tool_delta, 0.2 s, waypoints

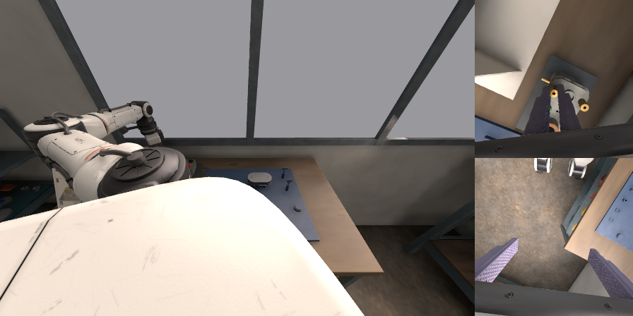R 347 163 46, 0 100 0, -34 0 94, 128. L -362 484 586, 0 100 0, -57 0 82, 14. Base. Head 70 38. Camera 586, 0 61 79, 100 0 0

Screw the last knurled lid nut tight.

L500500500500500551486 B500500500 E500500
